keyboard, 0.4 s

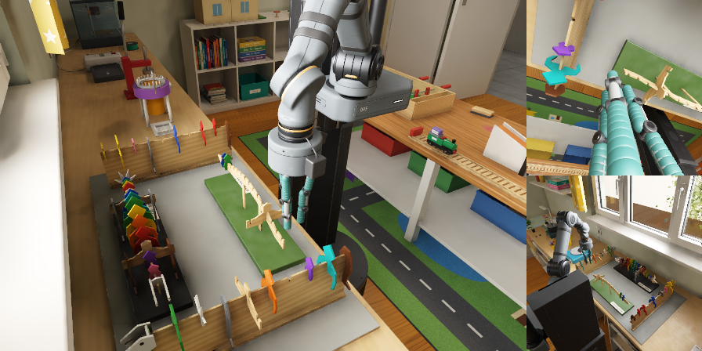R 58 502 585, 0 100 1, -100 1 -6, 24. Base. Camera 710, 0 56 83, 100 0 0

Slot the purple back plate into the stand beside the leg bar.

> d27 f3 s62 e27
